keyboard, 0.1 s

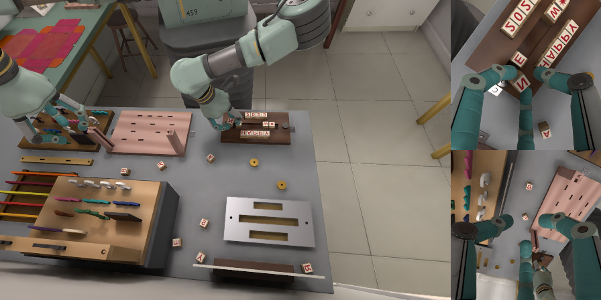R -374 360 270, 0 100 0, 26 0 97, 38, tips 0 -27 146, 24 13 147, -23 13 147. L -18 568 429, 42 90 9, 83 -35 -44, 27, tips 0 21 147, 19 -11 147, -19 -11 147. Base. Camera 640, -6 87 49, 100 7 0

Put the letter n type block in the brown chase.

L> f2 w2 k2 q2 l1 x2
